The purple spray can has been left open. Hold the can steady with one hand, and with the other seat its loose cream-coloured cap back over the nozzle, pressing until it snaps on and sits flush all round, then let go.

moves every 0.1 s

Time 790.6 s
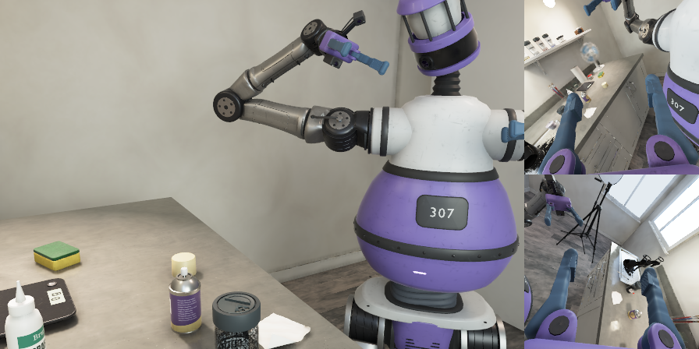C512 R558489484537529412417468455100e480516568 L617523450409507541541520589100e705588445

R500500500500500500484
R497502498500501500500
R493504494501502499500
R486509487503504499500
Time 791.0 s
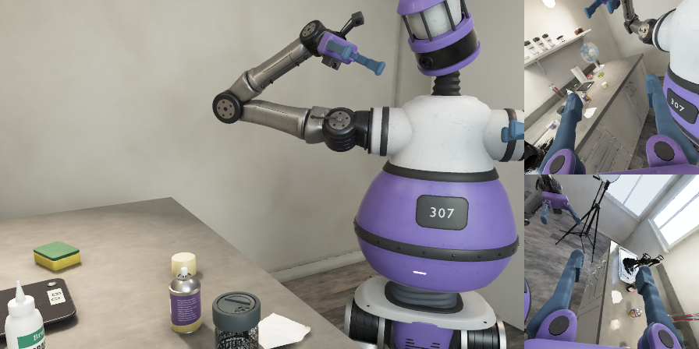C512 R556490482535530411415470456084e480517567 L617523450409507541541520589100e705588445

R477515479505507498500
R470520473506509497500
R465522469507510497500
R463524468507511497500
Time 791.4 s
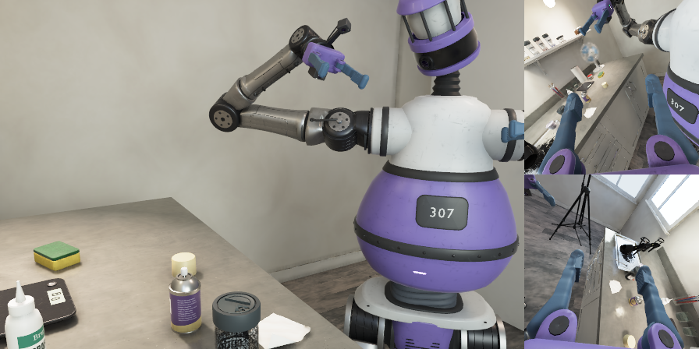C512 R542499470525537411409477465084e478522563 L617523450409507540541520589100e705588445

R463525469507511497500
R464527470507511497500
R464528471507512497500
R464529472507512497500
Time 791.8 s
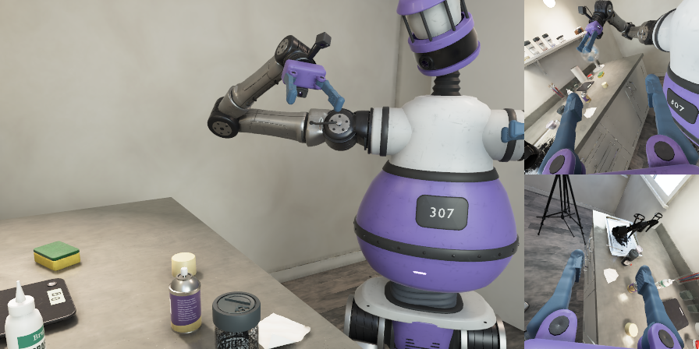C512 R526511456513546412403485479084e476526559 L617523450409507540541520589100e705588445

R464531474507512497500
R464533475508512497500
R464534476508511497500
R465534478507511498500
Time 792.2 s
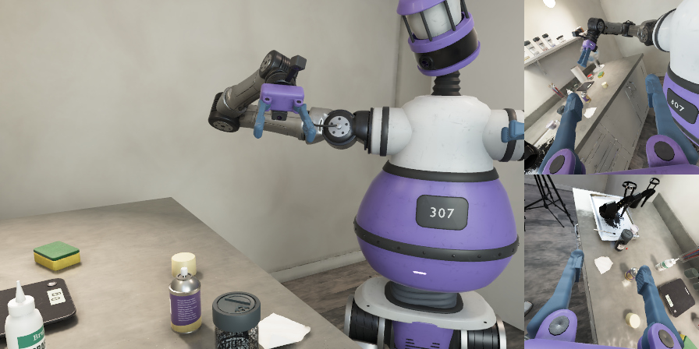C512 R510526445501556417401492494084e476522559 L617523450409507540541520589100e705588445

R466536480507512497500
R466538481507512497500e503476493
R467539482507512497500e503475488
R468539484507511497500e503476483
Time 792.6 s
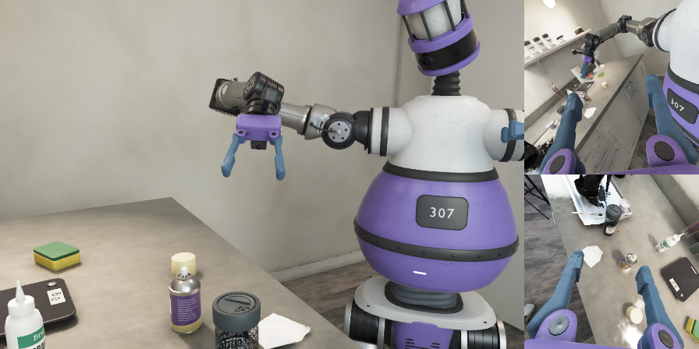C512 R495544437490565425401497511084e478512556 L617523450409507540541520589100e705588445

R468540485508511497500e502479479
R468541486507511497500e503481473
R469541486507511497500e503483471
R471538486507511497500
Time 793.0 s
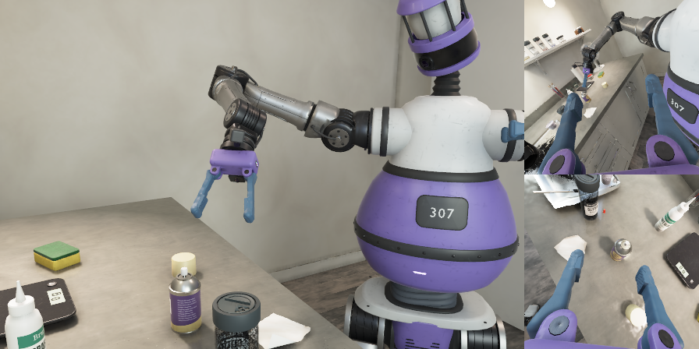C512 R481562431482575436404499527084e479503545 L617523450409507540541520589100e705588445

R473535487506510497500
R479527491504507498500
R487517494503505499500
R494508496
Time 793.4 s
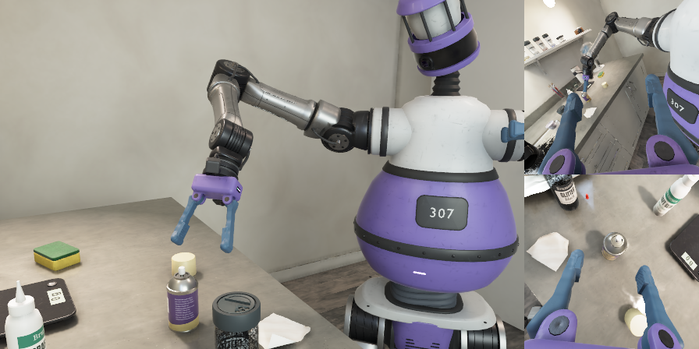C512 R474573427478579443407500536084e480500534 L617523450409507540541520589100e705588445

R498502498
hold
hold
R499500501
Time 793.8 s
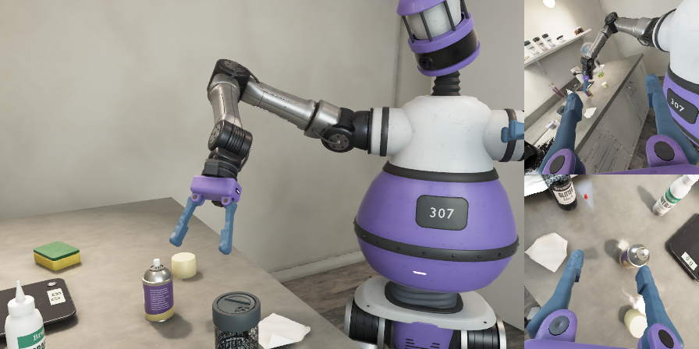C512 R473573427478579443407500536084e480500533 L617523450409507541541520589100e705588445

R497500502
R494500505
R487500509
R482500512500501500500
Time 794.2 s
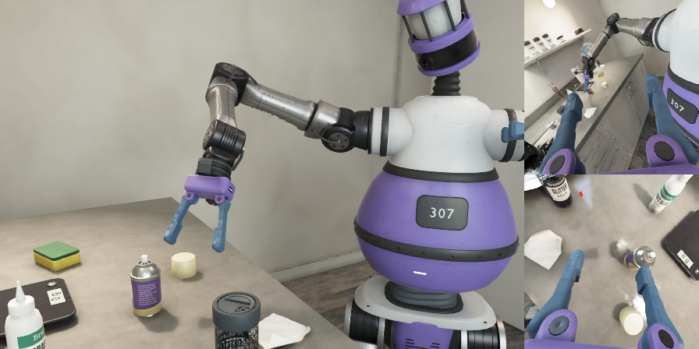C512 R469573430477579443407500537084e479502536 L617523450409507541541520589100e705588445

R480500514
R480500513
R485500510
R492500506
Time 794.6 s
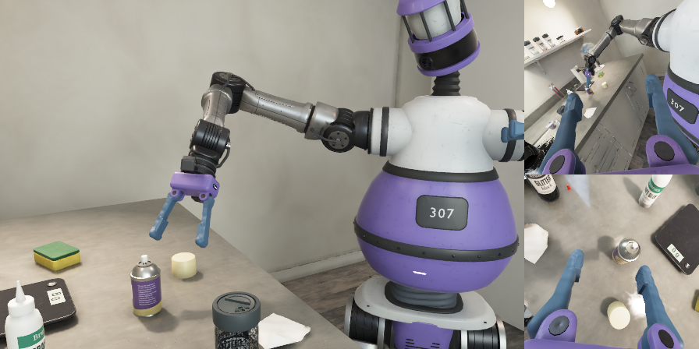C512 R462573435477579443407500537084e477507543 L617523450409507541541520589100e705588445

R497500502
R499500501
hold
hold
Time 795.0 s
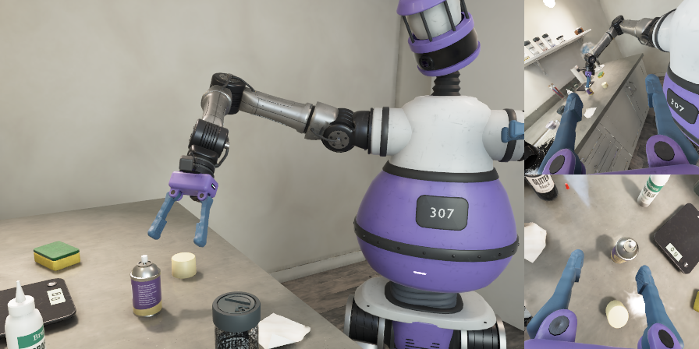C512 R461573436477579443407500537084e477508544 L617523450409507541541520589100e705588445

R494502501
R487505503
R480513501500499500500
R476520495
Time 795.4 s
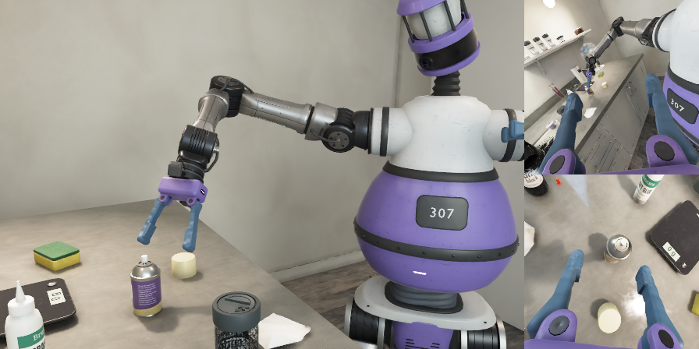C512 R454577436478579443407500537084e476510544 L617523450409507541541521589100e705588445

R480527487
R488530480
R492528479
R494524482
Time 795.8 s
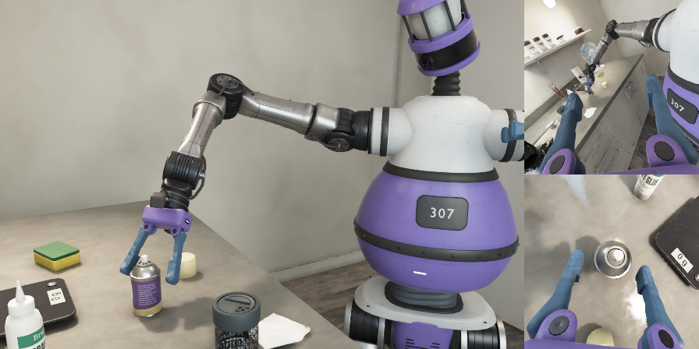C512 R449589428477579443407500537084e477510531 L617523450409507540541520589100e705588445

R496518487
R497511491
R499505495
hold
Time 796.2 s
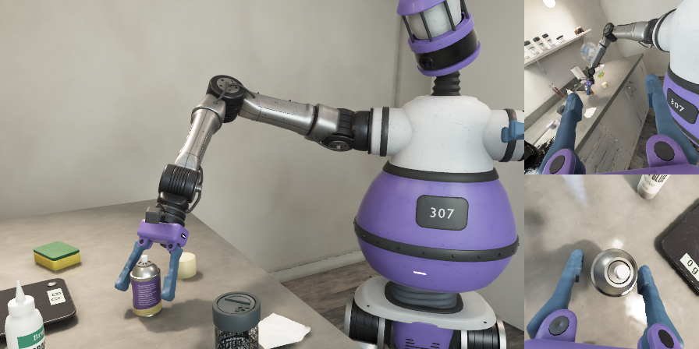C512 R448594424477579443407500537084e477511524 L617523450409507540541520589100e705588445

hold
R499500500500500500460
R499500500500500499460
R500500500500500499460
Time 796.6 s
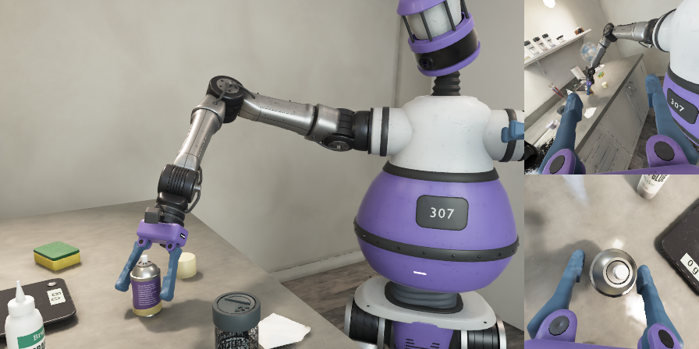C512 R447594424478579443407501537072e477511524 L617523450409507541541520589100e705588445

R500500500500500500460
R500500500500500501460
R500500500500500500490
R500500500500500500490
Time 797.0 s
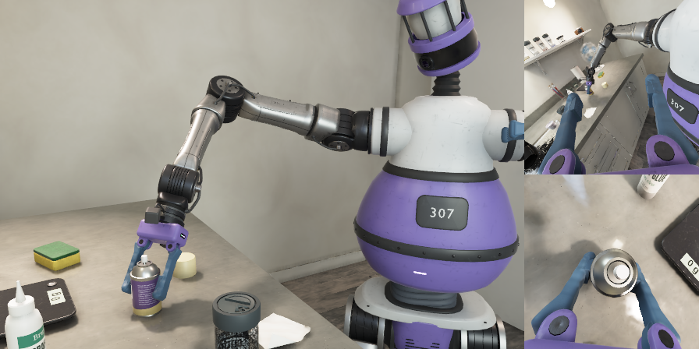C512 R448594424478579443407500537050e477511524 L617523450409507541541520589100e705588445

R500500500500500500490
hold
hold
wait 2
R501494500
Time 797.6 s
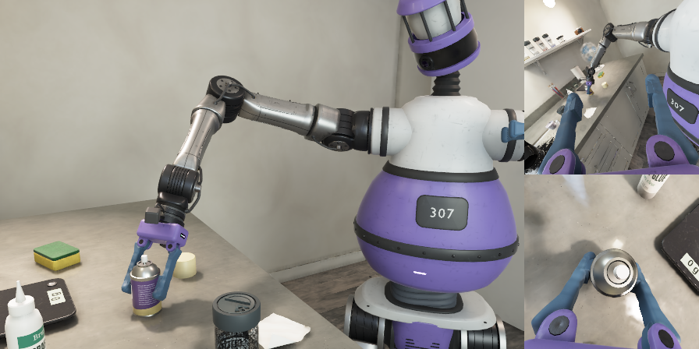C512 R448594424478579443407500536050e477511524 L617523450409507541541520589100e705588445

R504489501
R515487503500498500500
R529488505500495500500
R541492507500493500500e500493515
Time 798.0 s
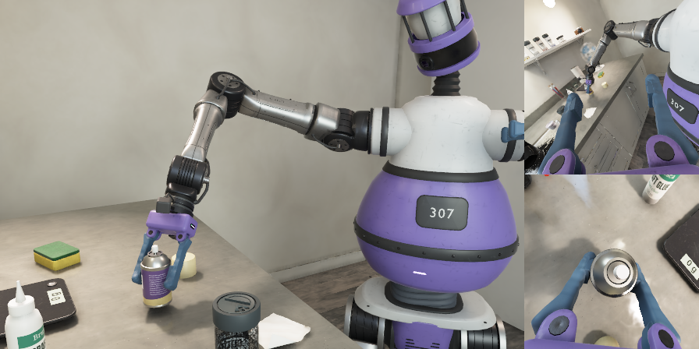C512 R454589426480579442406500533050e477508528 L617523450409507541541520589100e705588445

R548497508500493500500
R550500509500493500500
R551500509500492500500
R551501509500492499500
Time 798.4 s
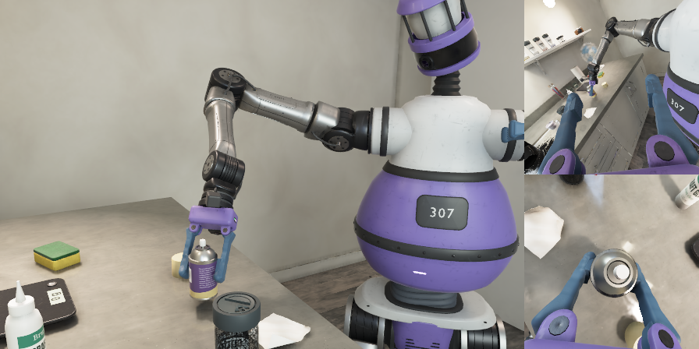C512 R476588430486579440403499522050e478506533 L617523450409507541541520589100e705588445

R550500508500492499500
R547500508501493500500
R543501508501493500500
R532506505500495499500
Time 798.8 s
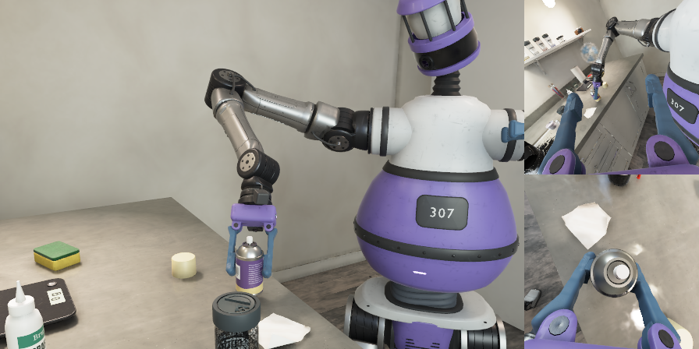C512 R497588433493579439401499511050e477506533 L617523450409507541541520589100e705588445

R520511503500497499500
R510512502
R504511501
hold
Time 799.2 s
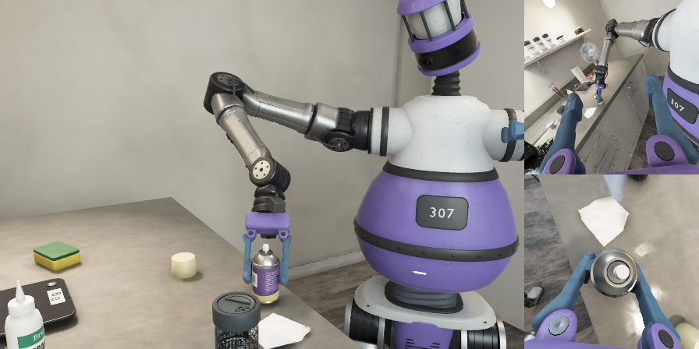C512 R503593434495579439400500509050e477509530 L617523450409507541541520589100e705588445

hold
R500500500
hold
R500500500500499500533
hold
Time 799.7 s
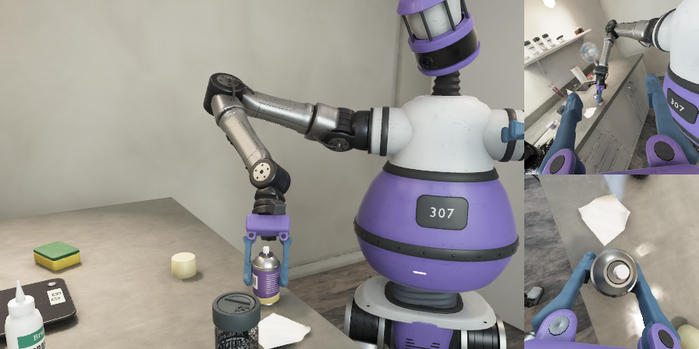C512 R503594434495579439400500508050e477509530 L617523450409507541541520589100e705588445

hold
hold
hold
hold
hold
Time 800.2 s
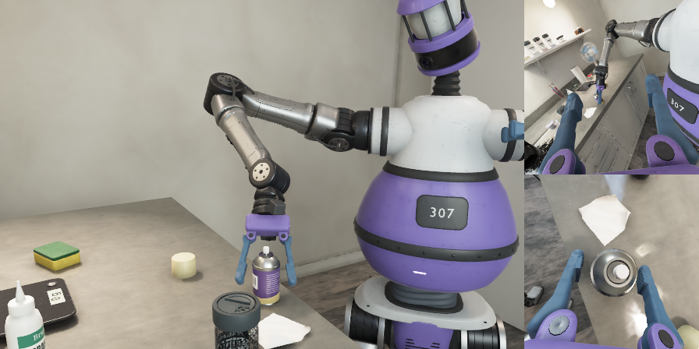C512 R503594434496579439400500508083e477509530 L617523450409507541541520589100e705588445

Le518490498
Le534478497
R500500500 Le537473498
Le534472500
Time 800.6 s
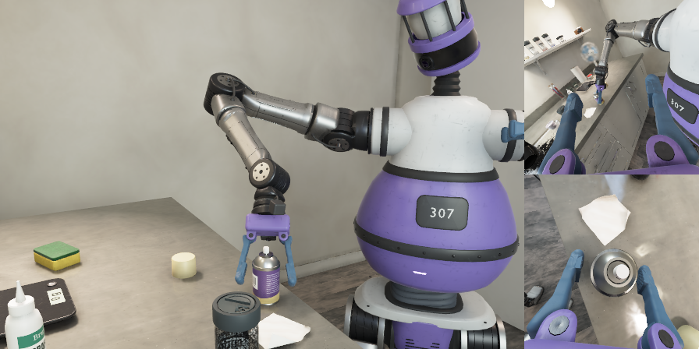C512 R503594434496579439400500508083e477509530 L617523450409507541541520589100e717580444

Le531471500
Le529471501
Le525470501
Le523471502
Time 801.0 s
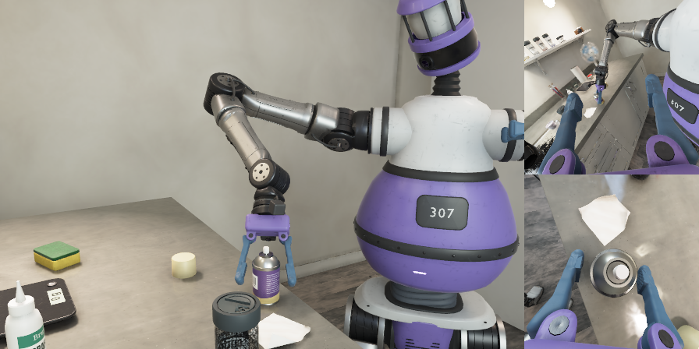C512 R503594434495579439400500508083e477509530 L617523450409507541541520589100e730567445

Le519472502
Le516473502
Le514474502
Le511475502
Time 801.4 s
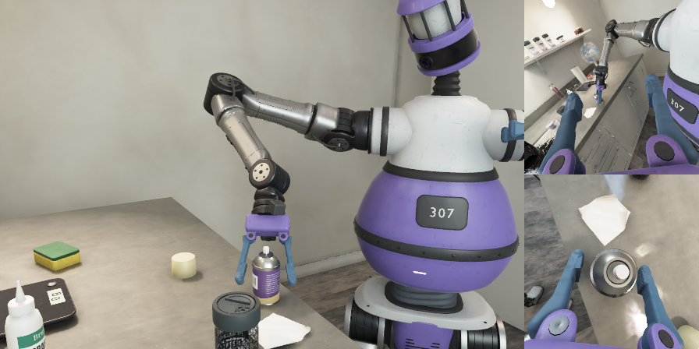C512 R503594434495579439400500508083e477509530 L617523450409507541541520589100e737554445

Le509476502
Le510477503
Le508479503
L500500500500500500484e505481502
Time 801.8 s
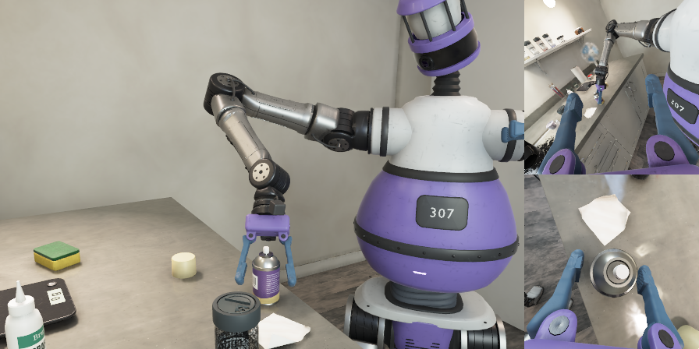C512 R503594434495579439400500508083e477509530 L617523450409507541541520589100e741544447

R500496502 L496503500e501488499
R500490505 L491506499500498500500
R500480509 L482511498501496499500
R501471515500501500500 L473518498502495499500
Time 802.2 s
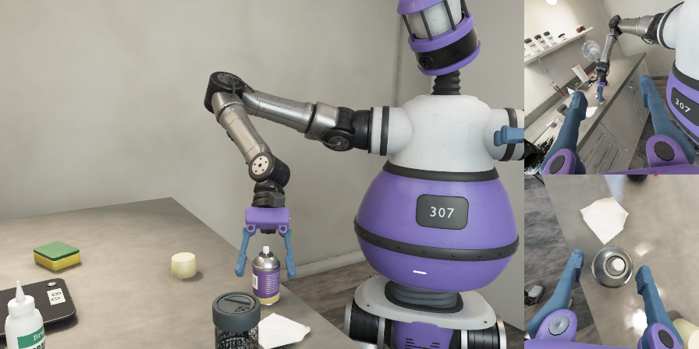C512 R503589437496579439400500508083e477508535 L612526449408507538538520590084e739542444

R497465521500502500500 L465523497502494499500
R493463525500504500500e497531547 L460525496503493499500
R489474522500505500500e496552539 L466521497502493500500
R487490516500506500500e497571524 L477515498501495500500
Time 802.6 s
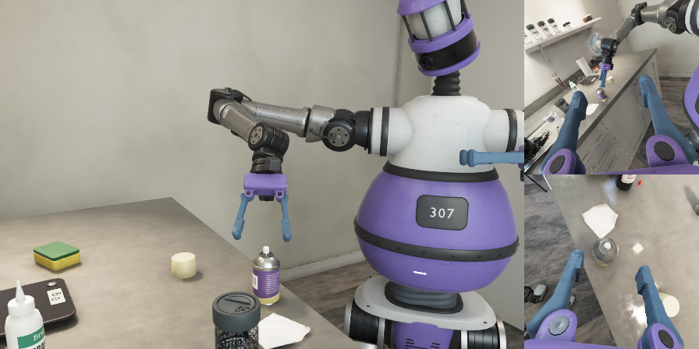C512 R500575446492579439401501513083e475521554 L597536448405506530530516594084e729544435

R486499513501506500500e502579513 L483512498501496499500
R485501514501507500500e507564510 L483512498501496499500
R482501516501508501500e509546511 L482512498501496499500
R473503520500511501500e514542514 L473517497502495499500
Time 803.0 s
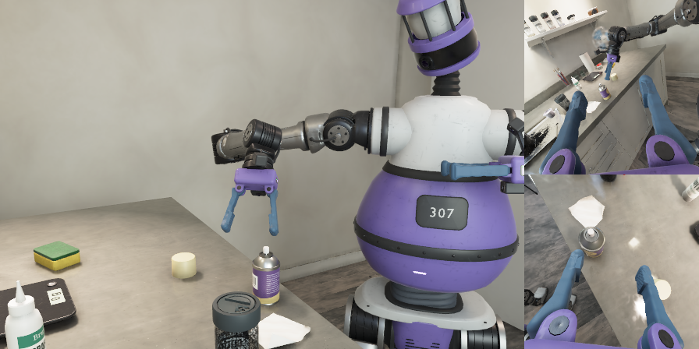C512 R494574452487579440403501523083e478550559 L589542447403507524525514596084e722542431

R463507525500516500500e519543517 L463524496502493499500
R457511530501518500500e521538518 L458528496502492499500
R458511530501518501500e519528518 L458528495502492499500
R462509527501517501500 L459528495503492499500
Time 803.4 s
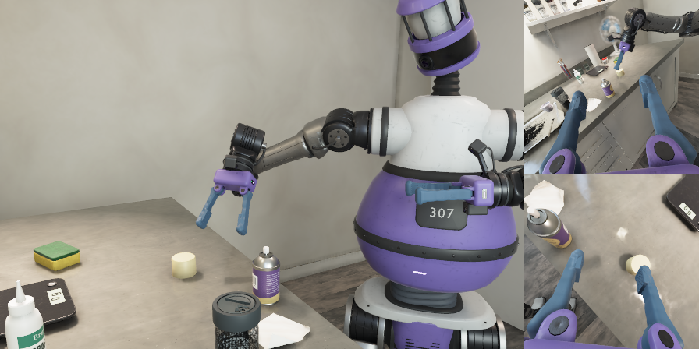C512 R477578464473579445411501545083e487567567 L571553445401507514515511598084e703535422

R466508524501515500500 L459528495503491499500e448500490
R475506518501511500500 L458528495503491499500e447504494
R485503511500507501500 L458528495502492499500e450506497
R493501505500504501500 L458528495502492499500e451511501
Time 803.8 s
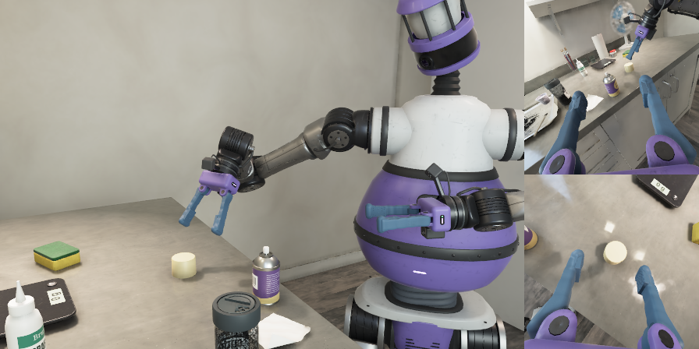C512 R466580472464579450420501559083e491572571 L552565443400507502503507600084e680537419

R498501502 L458528496503491499500e451515505
L458527496503491499500
L458528496503492499500
L462526496503492499500
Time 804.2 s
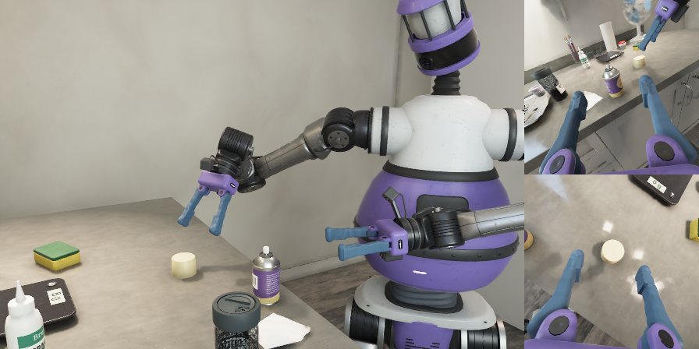C512 R466580473463579451420500561083e491572571 L533578441401509490491503600084e660546423

L467522497503493499500
L476516498502495499500
L486510498501497499500
L494505499
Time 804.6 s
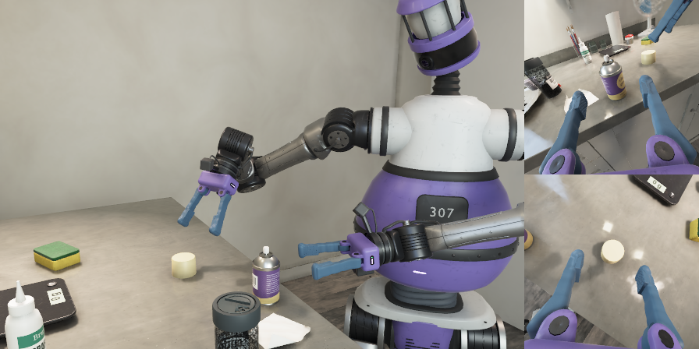C512 R466580473463579451420500561083e491572571 L522585440402510483483500599084e648551428

hold
L500500500
hold
hold
R499503498 L496502499
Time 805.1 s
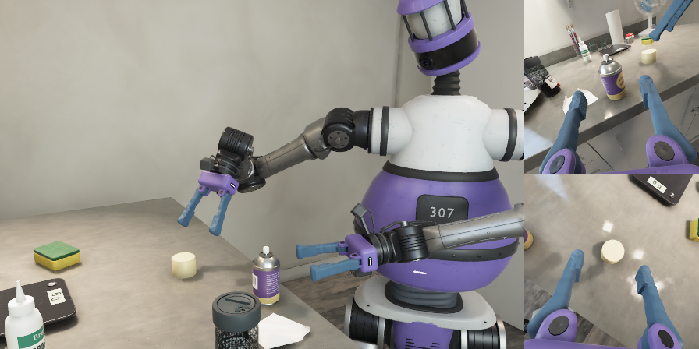C512 R466580472463579451420500560083e491572571 L522586440402510483483500599084e648552428

R497508497 L492504498
R493515494 L484508497
R490521491 L477511496500499500500
R488525488 L472512495
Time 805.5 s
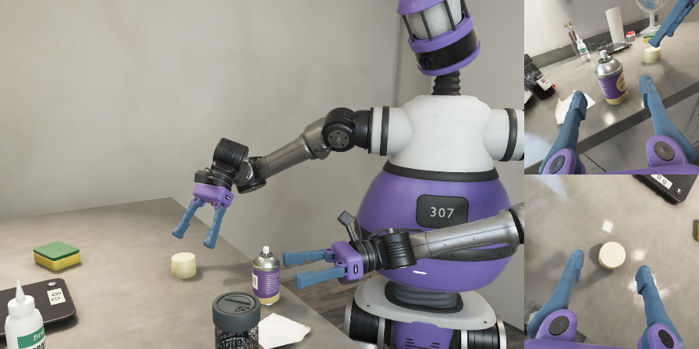C512 R462588469463579451420500561083e491573571 L513590439402510482482500598084e642556432

R488527487 L470511495
R490523488 L473509495
R492518490 L478507496
R494512492 L484504497
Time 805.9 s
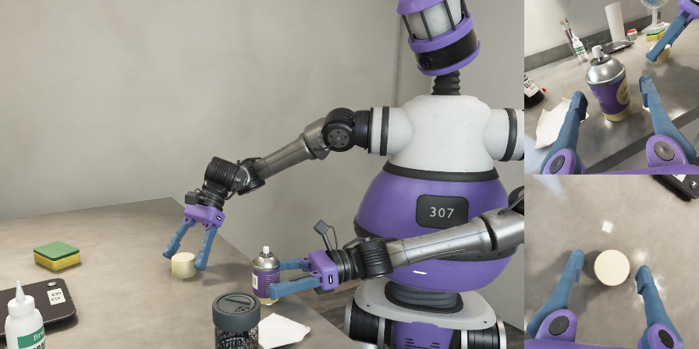C512 R458598464463579451420500561083e490573568 L502593437402510482482500598084e633562441

R496508495 L490502498
R498504497 L495500499
hold
hold
R500500501500500500463 L500500500500500500460
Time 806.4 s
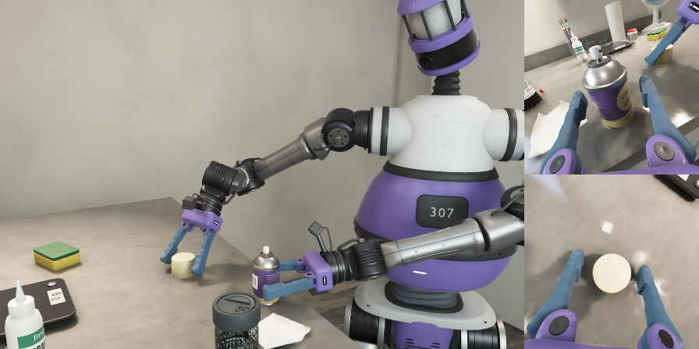C512 R457599463463579451420500560083e490573567 L500593436402510482482500598084e630563444

L500500500500500500460
L500500500501500500460
L500500500501500500460
L500501500500500500490
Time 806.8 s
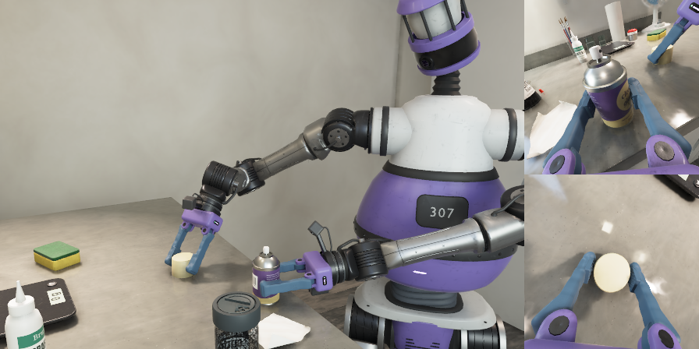C512 R457599463463579451420500560050e490573567 L500593436402510482482499598049e630563444

L500501500500500500490
L500501500500500500490
hold
hold
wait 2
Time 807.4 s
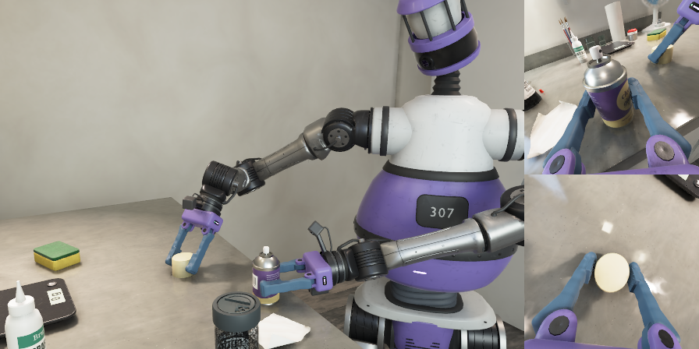C512 R457599463463579451420500560048e490573567 L500593436402510482482500598048e630563444

R500495499
R501489499
R504481497
R508474495
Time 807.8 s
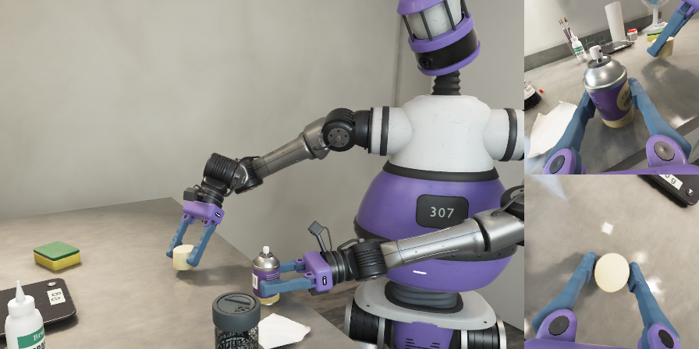C512 R458593462463579451420500561048e489571566 L500593436402510482482500598048e630563444

R512472492
R513475491e487482490
R510481493
R507489496
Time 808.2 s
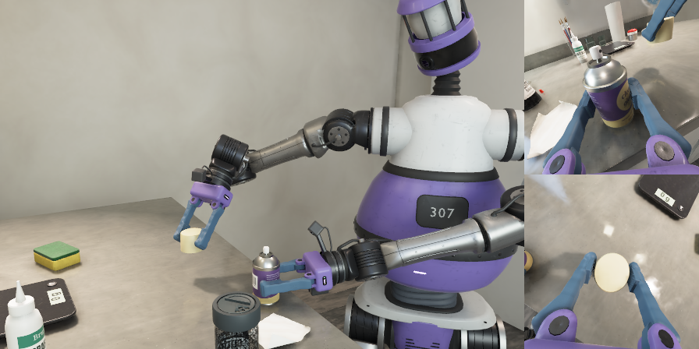C512 R463583459463579451420500561048e484565562 L500593436402510482482500598048e630563444

R503496498500500500500
R500499499
hold
R500500500
R501500500
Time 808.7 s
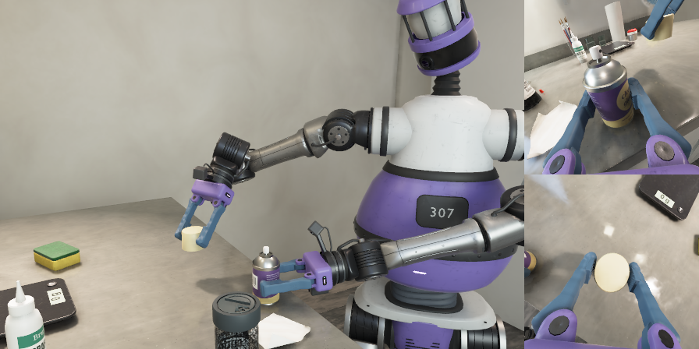C512 R464582459463579451420500561048e483564562 L500593436402510482482500598048e630563444

R504498498500498500500
R507495495500495500500
R514491490500491500500
R521487486500488500500
